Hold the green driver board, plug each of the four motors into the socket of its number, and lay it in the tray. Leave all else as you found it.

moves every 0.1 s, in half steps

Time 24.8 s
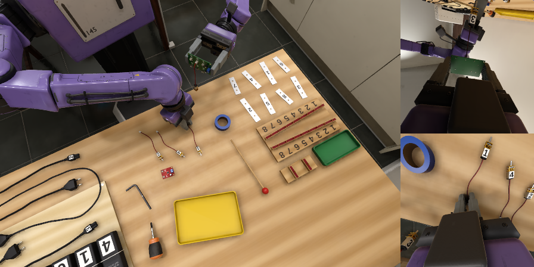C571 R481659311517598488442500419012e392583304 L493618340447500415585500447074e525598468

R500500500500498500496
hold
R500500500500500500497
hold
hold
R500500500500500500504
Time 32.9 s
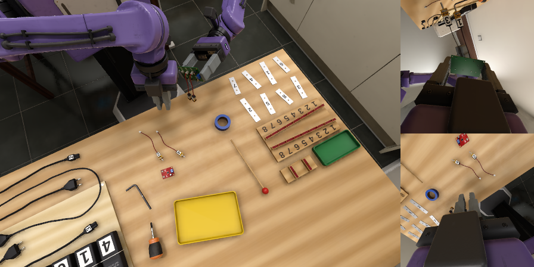C571 R468623311501598479400500497012e384562311 L488618331447500415571445456074e529596458

R441556482500428500500 L500500500440500403500
R440554484502428501500 L500500500440500403500
R440554484500430500500 L500500500440500403500
R442554485500430500500 L500500500440500405500
R440556484500430500500 L500500500438500404500
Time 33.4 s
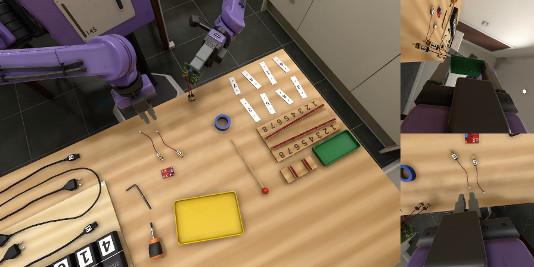C571 R455635307512598482415500447012e367568302 L488618331447500415512401492074e529599459

R440560484499428502500 L500500500438502402500
R444564485499432502500 L500498500438500402500
R457574490499446502500 L500498500440500403500
R471574493502464501500 L500500500440500405500
R486560497 L500500500440500405500
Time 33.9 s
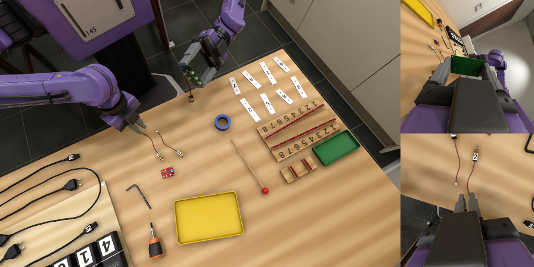C571 R445649304518598489447500415012e354576299 L488618331446500416445424535074e529602459

R494542500 L500500500440500405500
R498520499 L500500500443500408500
L499500502449500419500
L500500500461500438500
R500500500 L500500500474500460500
